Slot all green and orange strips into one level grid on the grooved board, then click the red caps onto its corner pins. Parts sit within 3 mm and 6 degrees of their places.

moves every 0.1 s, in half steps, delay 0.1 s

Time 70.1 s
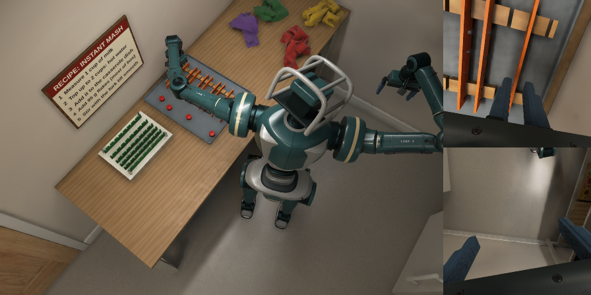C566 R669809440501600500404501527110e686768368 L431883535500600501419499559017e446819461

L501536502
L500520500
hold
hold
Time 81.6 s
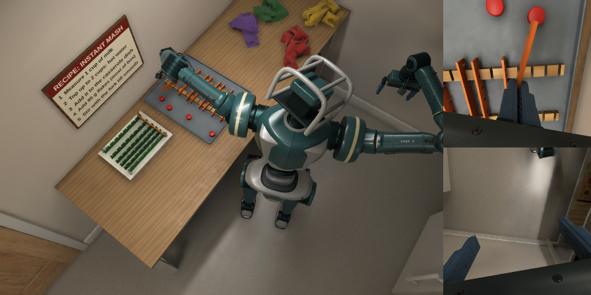C566 R669809440501600500404501527110e686768368 L428872505500600502443499582003e447769450

L460500440500538500500
L460500440500538500500
L459500438498538501500
L459498438498538501500
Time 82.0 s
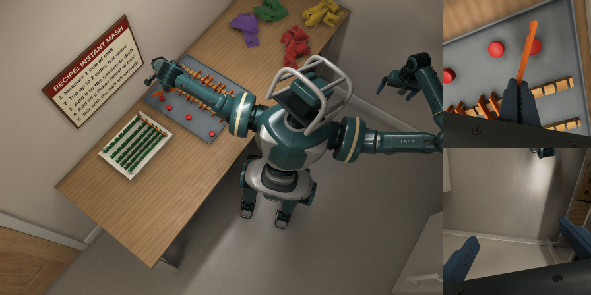C566 R669809440501600500404501527110e686768368 L420872492501600502469498595003e443767440

L462498439500540500500
L462500439500540500500
L460500440498538501500
L459498441498538501500
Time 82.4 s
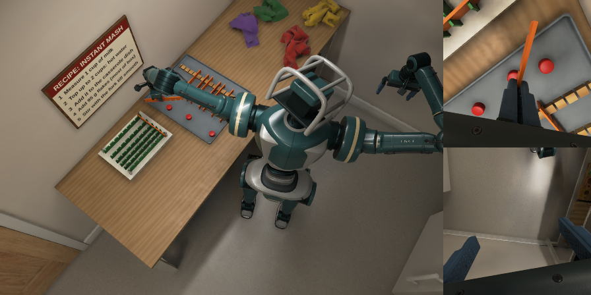C566 R669809440501600500404501527110e686768368 L411872479501600502498498600003e441767431

L460498440500538500500
L460500440500540500500
L459500438500540500500
L460500440498538501500
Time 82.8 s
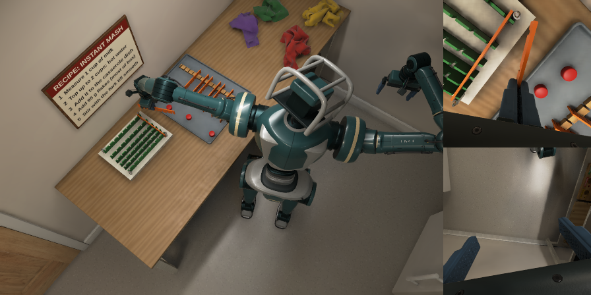C566 R669809440501600500404501527110e686768368 L402872466501600502526498596003e440768423

L460502440499538503500
L461506442500538500500
L468514452500532500500e491524466
L478526464500522500500
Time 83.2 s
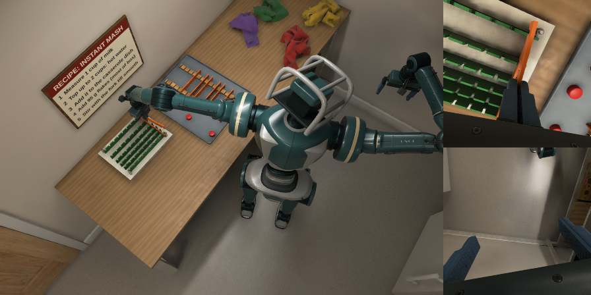C566 R669809440501600500404501527110e686768368 L394873453500600502552498585003e438770415

L487522480498512501500
L496510493498506501500
L499500498
hold
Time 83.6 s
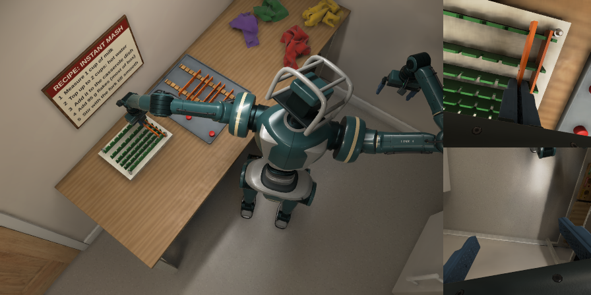C566 R669809440501600500404501527110e686768368 L390877448500600501562499579003e437774412

hold
hold
L502510499
L503518498
L503518498
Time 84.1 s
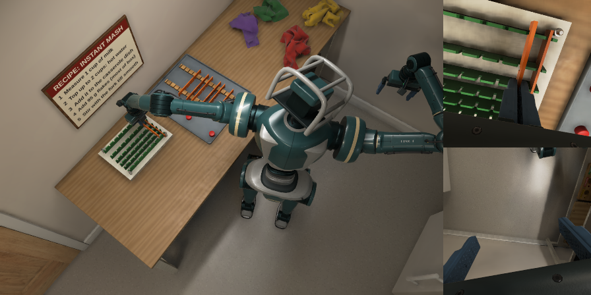C566 R669809440501600500404501527110e686768368 L390877447500600501562499579003e437774412

L502514499
L500514500
L500516500
L500516500
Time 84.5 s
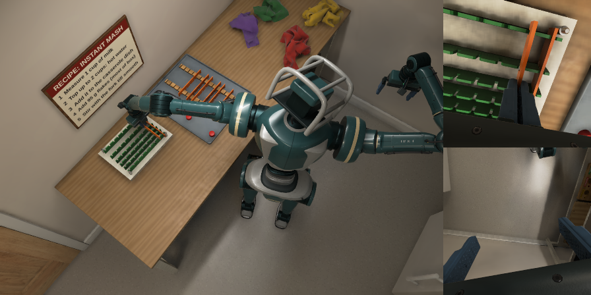C566 R669809440501600500404501527110e686768368 L391881447500600501562499579003e436777413

L500514500
L500514500
L500514500
L500516500
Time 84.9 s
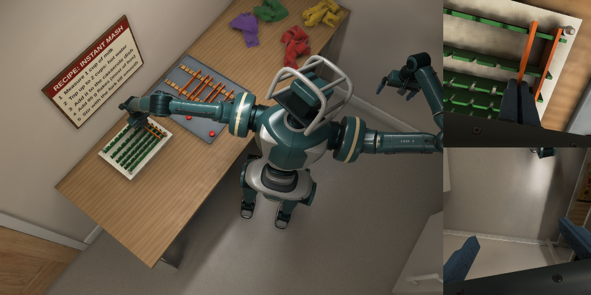C566 R669809440501600500404501527110e686768368 L391884447500600501562499579003e435778414

L500518500
hold
hold
hold
